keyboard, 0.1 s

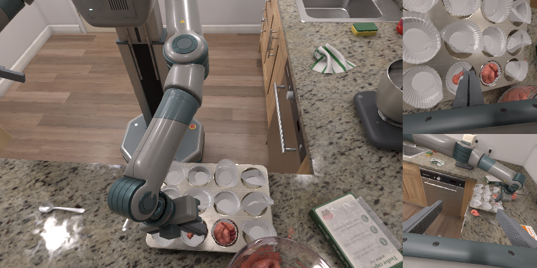R -462 375 409, 90 44 3, 6 -4 -100, 128. L -36 656 189, 42 91 4, 90 -42 7, 1. Camera 693, -4 80 60, 100 5 0

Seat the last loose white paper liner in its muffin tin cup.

L> f1 x1
